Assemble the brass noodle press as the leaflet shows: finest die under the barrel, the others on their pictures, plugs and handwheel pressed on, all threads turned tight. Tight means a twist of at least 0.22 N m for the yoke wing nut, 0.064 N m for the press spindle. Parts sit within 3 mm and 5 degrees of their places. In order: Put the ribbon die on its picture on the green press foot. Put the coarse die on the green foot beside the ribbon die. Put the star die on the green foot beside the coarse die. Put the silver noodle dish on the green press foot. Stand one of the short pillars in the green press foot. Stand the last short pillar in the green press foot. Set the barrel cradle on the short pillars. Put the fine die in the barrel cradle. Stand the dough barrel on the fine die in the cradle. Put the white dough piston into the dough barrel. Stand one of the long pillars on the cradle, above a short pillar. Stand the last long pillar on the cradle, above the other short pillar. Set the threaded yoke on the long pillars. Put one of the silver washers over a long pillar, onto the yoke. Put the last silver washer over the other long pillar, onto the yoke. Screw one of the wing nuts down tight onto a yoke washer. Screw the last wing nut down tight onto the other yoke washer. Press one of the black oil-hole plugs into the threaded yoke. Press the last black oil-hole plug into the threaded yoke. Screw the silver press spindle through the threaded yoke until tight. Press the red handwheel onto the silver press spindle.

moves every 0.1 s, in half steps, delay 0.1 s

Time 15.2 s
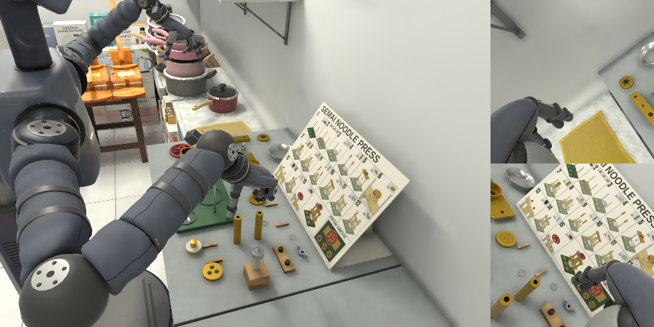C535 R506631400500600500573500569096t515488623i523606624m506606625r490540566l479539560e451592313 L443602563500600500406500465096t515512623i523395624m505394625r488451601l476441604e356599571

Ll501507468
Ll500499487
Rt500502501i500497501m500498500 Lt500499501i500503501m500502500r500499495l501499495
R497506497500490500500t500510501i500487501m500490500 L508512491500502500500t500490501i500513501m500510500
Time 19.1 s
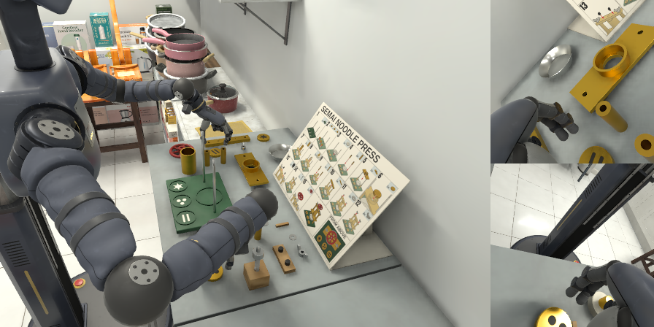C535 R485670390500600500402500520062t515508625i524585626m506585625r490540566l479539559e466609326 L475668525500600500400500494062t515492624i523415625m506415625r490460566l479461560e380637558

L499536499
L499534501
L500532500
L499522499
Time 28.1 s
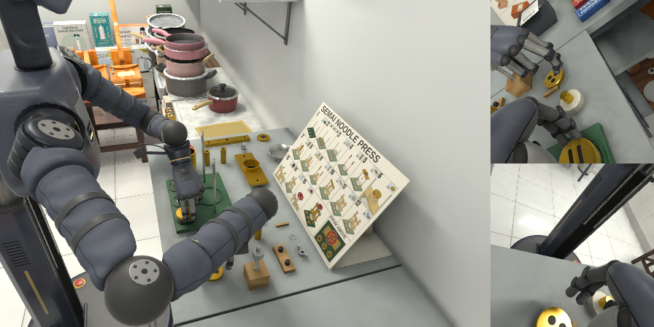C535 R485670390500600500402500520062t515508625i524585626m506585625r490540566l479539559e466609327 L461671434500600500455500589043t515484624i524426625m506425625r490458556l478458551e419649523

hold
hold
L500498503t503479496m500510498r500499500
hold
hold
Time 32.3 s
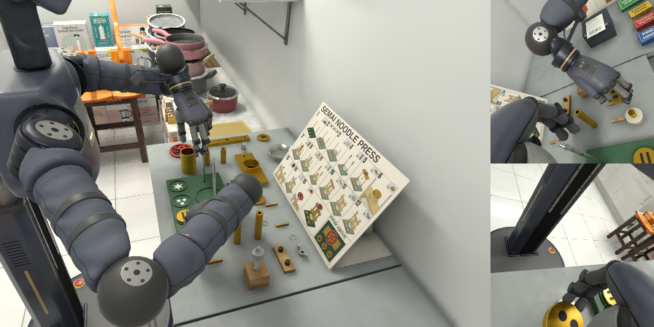C535 R476663402500600500412500547043t515516624i524574626m506574625r490542557l478541551e465606325 L469620448500600500434500575062t515492624i524415625m506414626r490460566l479460559e439615531

R429500603501546501500 L556498626500478500500
R428500602501546501500 L556502626500476500500
R438504605501546501500e534526546 L555502625501476501500
R452510613503548500500 L555502625503478500500
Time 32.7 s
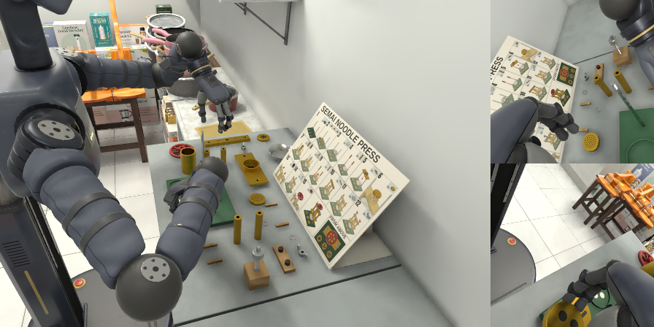C535 R462663424500600499432500573043t515516624i524574626m506574625r490542556l478541551e469611330 L481619475500600499422500563062t515492624i524415625m506414626r490460566l479460559e427615546

R471514613503546500500 L558510624501478499500e459510530
R483516609503542500500 L558522624500476500500e463516523
R493522585501532499500 L556536617500476500500
R497528551501520499500 L554552610501476499500
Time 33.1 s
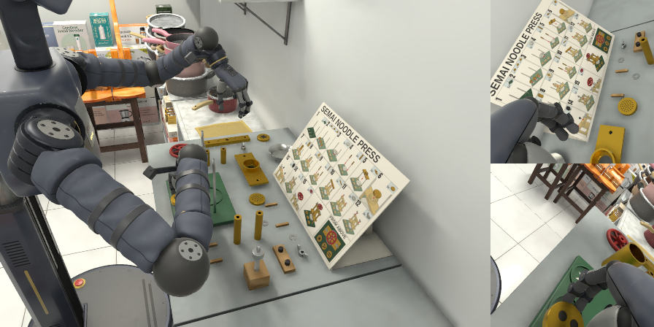C535 R456667447499600500458500591043t515516624i524574626m506574625r490542556l478541551e477619345 L493623502499600499413500549062t515492624i524415625m506414626r490460566l479460559e418616553

R498524523501510499500 L555564603501476499500
L553574599501476499500
R501502501 L555580595501478499500
L553582596501478499500
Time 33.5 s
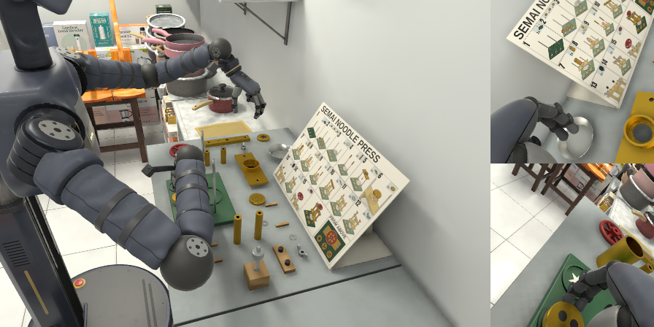C535 R456670451500600500464500593043t515516624i524574626m506574625r490542556l478541551e479624351 L504637524500600499406500533062t515492624i524415625m506414626r490460566l479460559e413620555

L552584595501476499500
R500500500 L553582593501476499500
L553580588501478499500
L550578582501480499500
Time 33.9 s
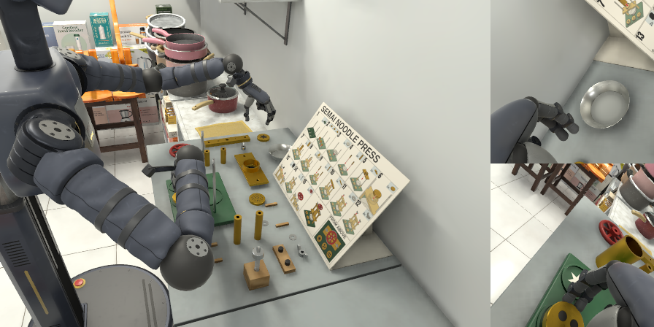C535 R456671452500600500464500593043t515516624i524574626m506574625r490542556l478541551e479624351 L515654545499600499401500516062t515492624i524415625m506414626r490460566l479460559e414623553

L536572562501484499500
L519560530
L507542507
hold
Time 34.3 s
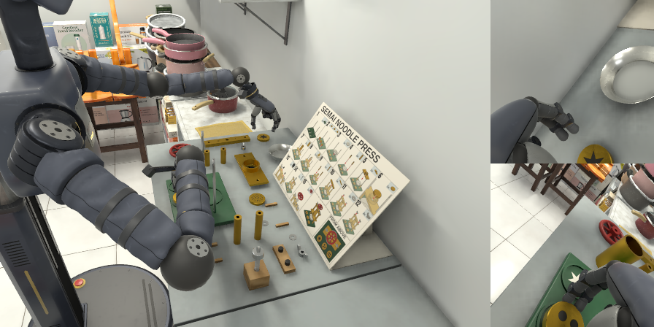C535 R456671452500600500464500593043t515516624i524574626m506574625r490542556l478541551e479624351 L521669557499600499400500507062t515492624i524415625m506414626r490460566l479460559e420625548

hold
L501500499
hold
hold
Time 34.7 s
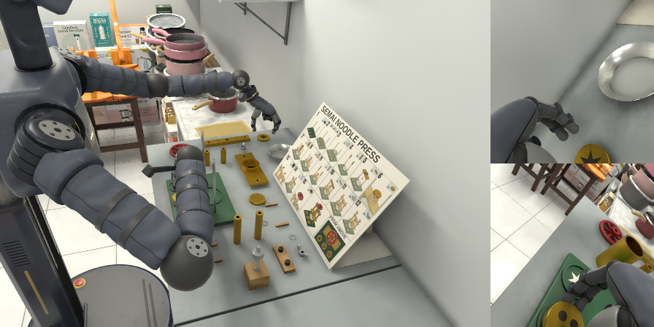C535 R456671452500600500464500593043t515516624i524574626m506574625r490542556l478541551e479624351 L522670556500600500400500507062t515492624i524415625m506414626r490460566l479460559e420626547

hold
hold
L499498499
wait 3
R499502501501498499500 L499516499501498501500
R499508504501496499500t503522496i498489498m500490496r500501499 L499532499
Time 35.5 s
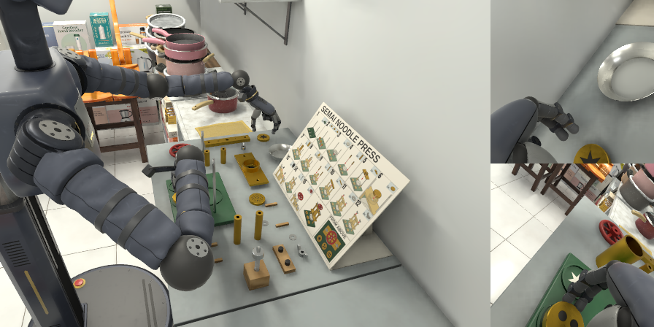C535 R456671452500600500464500593043t515516624i524574626m506574625r490542556l478541551e479624351 L522670556500600500400500507062t515492624i524415625m506414626r490460566l479460559e420626547

R500510503 L499538499
R500510500 L500532500
L500520500
hold
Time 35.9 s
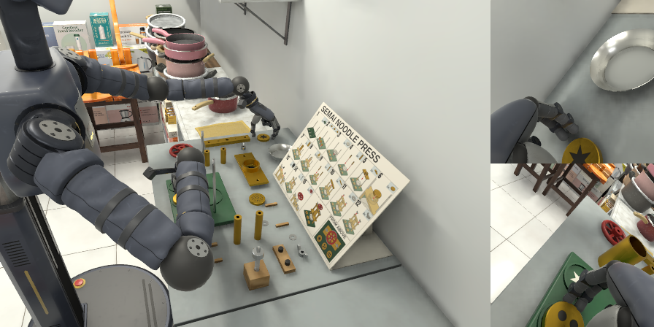C535 R456673452501600501463499593043t517515625i524574626m506573624r490543556l478541551e478625352 L522677556499600500400499507062t515492624i524415625m506414626r490460566l479460559e420628546

hold
Rt500522496 Lm501500500
R500500500t500517497i499492498m500493498 Lt500496500i500504500m501504500
Rt500506500i500497500m500498500 Lt500495500i500505500m500505500
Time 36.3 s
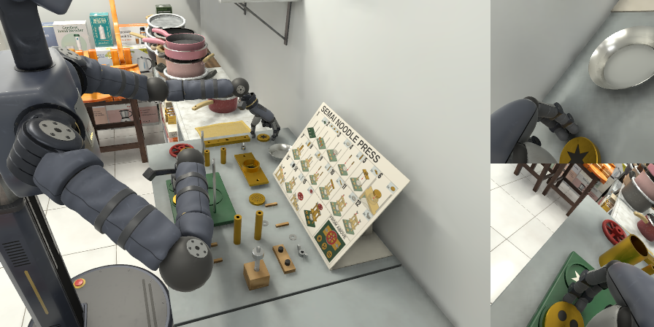C535 R456673452501600501463499593043t517515625i524574626m506573624r490543556l478541551e478625352 L522678556500600500400500507062t515492624i524415625m506415625r490460566l479460559e420628545

Rt500499500i500501500m500501500 Li500505500
Rt500498500i500502500m500502500 Lt500496500i500505500m500505500
Rt500497500i500503500m500503500 Lt500496500i500505500m500505500
Rt500496500i500504500m500504500 Li500505500m500505500
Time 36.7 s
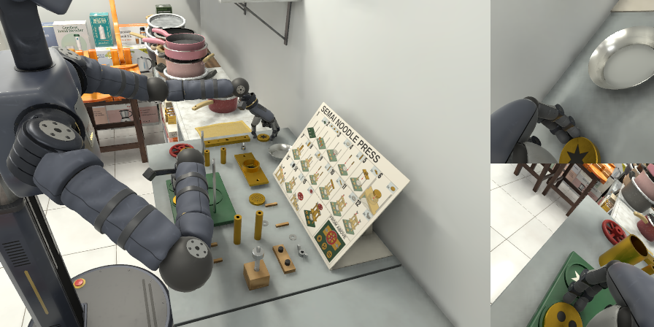C535 R456673452501600501463499593047t517513625i524576626m506575625r490543556l478541551e478625352 L522678556500600500400500507051t515487625i524421626m506420625r490460566l479460559e420628545

Rt500494500i500509500m500509501r500498504l500500503 Lt500496500i500505500m500505500
Rt499496500m500509501l500499503 Lt500496500i500501500m500505500
Rt499499500r500498507l501498506 Li499502500m500501500
Rm500502500l500499503 Lt500488498i499506499m500504499r500500498l500500498
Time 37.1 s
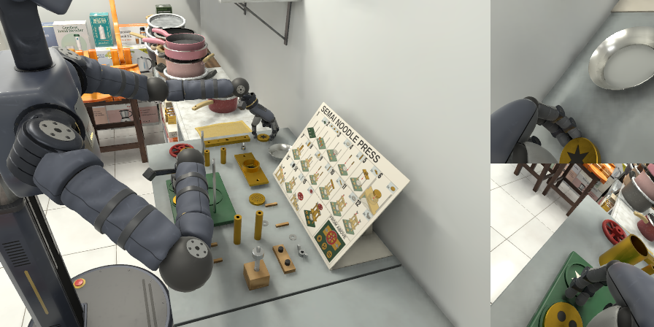C535 R456673452501600501463499593062t516508625i524584626m506584626r490541559l478541554e478625352 L522678556500600500400500507046t515485625i524424626m506424626r490460566l479460559e420628545

Rr500500504l500500503 Lt501481496i499510498m500508497r500500497
Rt499500500r500500502l500500502 Lt501480496i499511498m500509497r500500497l501500497
R500496500r500500502 L500498500t501479496i499512498m500511497r500500497
R500474500r500500502 L500476500500502500500r500500497l501499498
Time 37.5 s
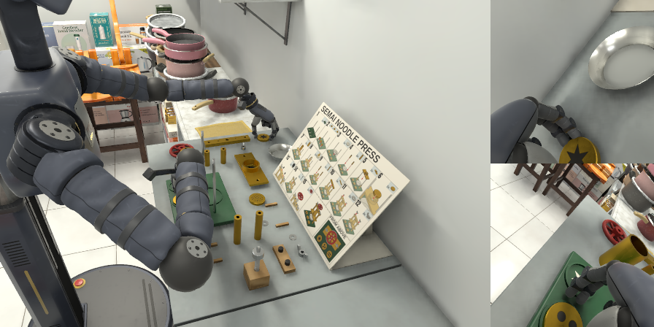C535 R456673452501600501463499593062t515508625i524585626m506585626r490540564l478540558e478625352 L522678556500600500400500507043t515483624i524424625m506424625r490460563l479460556e420628545

R500446500l501500501 L497448497500508500500r500500497l500500498
R499414501500502500500 L481422483500520500500r500500497l500500498e482474529
R500394497500506500500 L457418464500532500500
R506384484500508500500l500499501 L429436441500540500500t502479496r500499497l500499498
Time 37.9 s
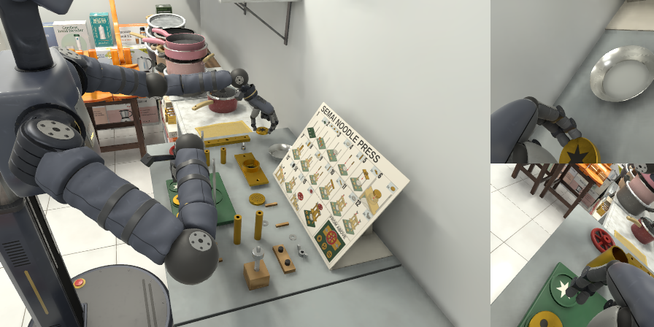C535 R456659452501600501464499593062t515508625i524585626m506585626r490540566l479540559e481620352 L519666554500600500401500517043t515483624i524425625m506424625r490460560l479460554e418626549

R517388467500508500500 L408460423500546500500
R532416435499508501500 L398472413499548501500
R547450405499510501500 L396474412499548501500r500499499l500499499
R556478389499510501500 L398476411499548501500
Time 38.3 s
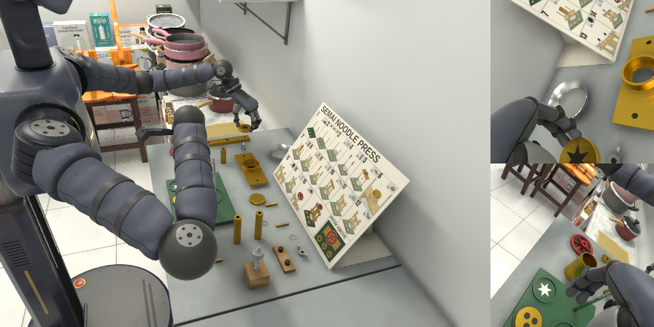C535 R461639442501600501470499595062t515508625i524585626m506585626r490540566l479539560e481609345 L500658538500600501412500548043t515483624i524425625m506425625r490459557l478459552e405627557

R563496388499510501500 L398474411499548501500
R580506402499510501500 L398474413499548501500r499499499l500500499
R596512420499510501500 L398476413499546501500
R612516450497510500500e485490484 L398476413497546503500
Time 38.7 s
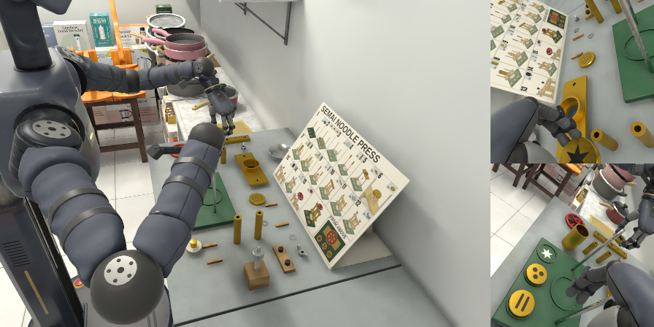C535 R476637420500600501477499597062t515508625i524585626m506585626r490540566l479539560e465602323 L478652519501600501434500575043t515483624i524425625m506425625r490458556l478458551e393628561

R622520475499512499500 L398476413497548503500
R627520496499512499500 L403476410499550501500
R628522505499510499500 L410480403499550501500
R628522510499510499500 L435484387499550501500
